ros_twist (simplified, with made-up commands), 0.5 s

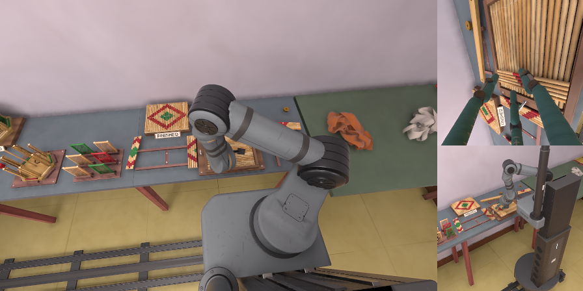R 455 123 55, 62 0 -79, -62 -61 -49, 55. Base. Head -6 61. Camera 5 162 867, 48 -5 -87, -11 -99 0

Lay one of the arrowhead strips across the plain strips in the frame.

twist: {linear: {x: 0.001, y: 0.032, z: 0.002}, angular: {x: 0.07, y: 0.01, z: -0.10}}
gripper: {position: 0.055}
cmd_vel: {linear: {x: 0.000, y: 0.000}, angular: {z: 0.000}}
head: {pan: 0.00, tilt: 0.00}
